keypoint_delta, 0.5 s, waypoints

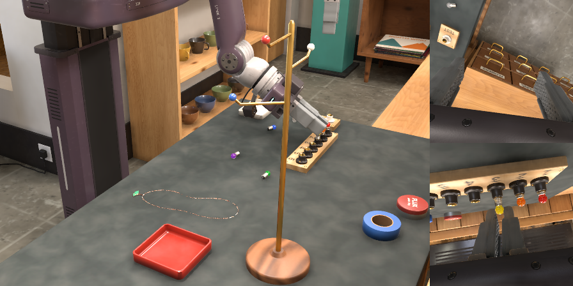R 211 469 1001, 77 56 -32, 38 0 92, 10. L 272 324 1263, 0 100 -1, 26 1 97, 94. Camera 526, 0 45 89, 100 1 0

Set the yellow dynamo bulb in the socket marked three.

R500502500494500486506500514 L499500500502500499500499500
